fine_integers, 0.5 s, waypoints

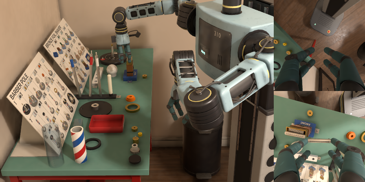R 210 -639 143, -4 2 -100, 22 98 1, 56, tips 18 -36 131, 19 36 131, -19 32 131, -19 -33 131. L 234 0 158, 0 0 -100, -44 90 0, 22, tips 19 19 131, 19 -20 131, -19 -19 131, -19 19 131. Base. Camera 822 1059 906, -32 -82 -47, -92 39 -5
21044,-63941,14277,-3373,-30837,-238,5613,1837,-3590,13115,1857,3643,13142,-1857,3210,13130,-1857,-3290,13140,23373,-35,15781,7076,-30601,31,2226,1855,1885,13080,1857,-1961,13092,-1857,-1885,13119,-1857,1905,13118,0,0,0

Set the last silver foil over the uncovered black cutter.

17345,-70765,13008,-6387,-30317,-179,4170,1837,-3424,13102,1857,3242,13128,-1857,3179,13127,-1857,-3345,13136,23375,-47,15779,7076,-30602,30,2251,1857,1966,13087,1857,-1993,13076,-1857,-1902,13139,-1857,1851,13118,-4,-22,1
